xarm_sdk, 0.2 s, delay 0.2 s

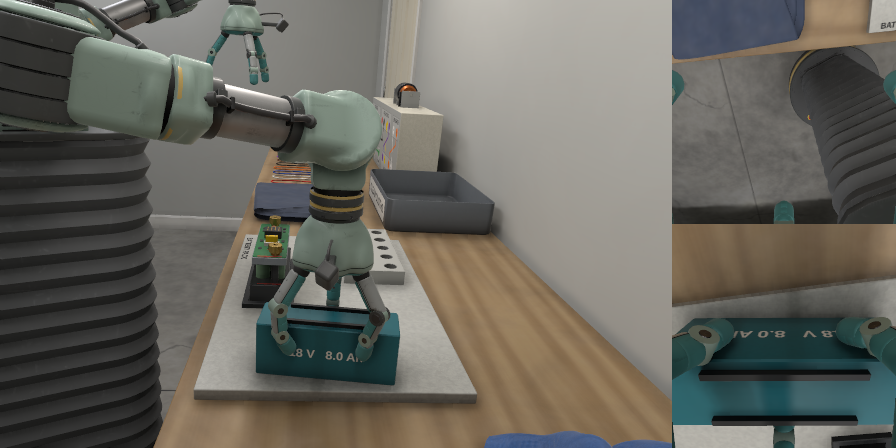R 322 -596 66, 0 0 -100, -47 88 0, 82, tips 0 -48 146, 43 25 147, -43 25 147. L 440 103 330, 0 0 -100, 0 -100 0, 142, tips 0 82 147, 71 -41 147, -71 -41 147. Base. Camera 60 -1074 379, 46 83 -30, 88 -47 6
right.set_servo_cartesian([322.4, -596.1, 66.2, -179.9, 0.0, -151.9])
right.set_gripper_position(490)
right.move_thumb(0.0, -47.9, 146.5)
right.move_index(42.8, 24.7, 146.6)
right.move_middle(-42.9, 24.8, 146.6)
left.set_servo_cartesian([440.2, 103.0, 330.5, -180.0, 0.1, 0.0])
left.set_gripper_position(850)
left.move_thumb(0.0, 82.0, 146.6)
left.move_index(71.1, -41.0, 146.5)
left.move_middle(-71.1, -41.0, 146.5)
base.move(0.0, 0.0, 0.0)

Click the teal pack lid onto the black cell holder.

right.set_servo_cartesian([322.4, -596.1, 66.3, -179.9, 0.0, -151.9])
right.set_gripper_position(341)
right.move_thumb(0.0, -35.6, 144.8)
right.move_index(26.5, 16.9, 143.8)
right.move_middle(-25.3, 14.5, 143.0)
left.set_servo_cartesian([440.2, 103.0, 330.5, -180.0, 0.2, 0.0])
base.move(0.0, 0.1, 0.0)
